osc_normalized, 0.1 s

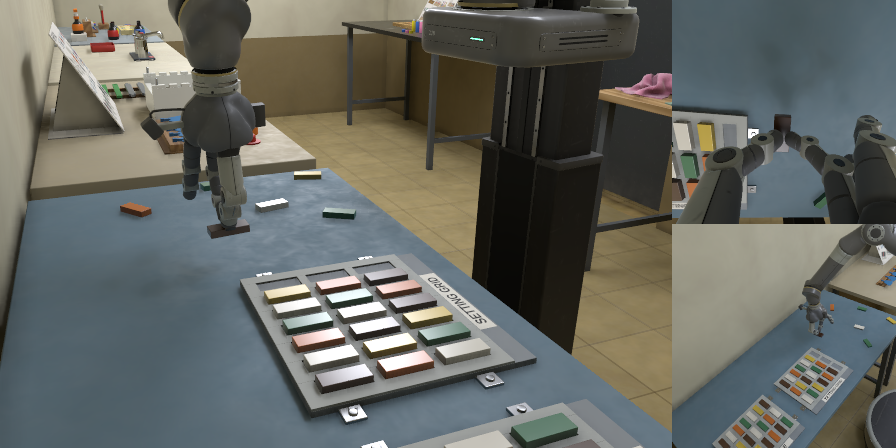R 623 111 91, -3 -6 -100, -7 -100 6, 1, tips 0 -13 176, 30 103 174, 0 11 179, -30 98 175. Base. Camera 900 965 419, -44 -82 -37, -88 47 0

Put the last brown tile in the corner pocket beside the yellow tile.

[-0.046, 0.121, -0.018, -0.008, 0.002, -0.015, 1.00, 0.000, 0.000, 0.000, 0.000, 0.000, 0.000, 0.000, 0.000, 0.000, 0.000, 0.000, 0.000, 0.000, 0.000, 0.000]
